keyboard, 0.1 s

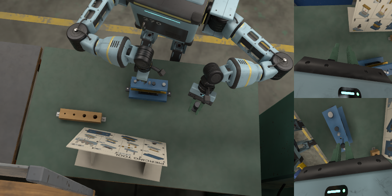R 61 1289 572, 7 100 -1, -23 0 -97, 14. L 284 1283 414, -25 82 -52, -90 0 43, 25. Base. Camera 2349, 5 94 34, 100 -5 0

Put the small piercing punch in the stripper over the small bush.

R> d1 f1 w3 x14
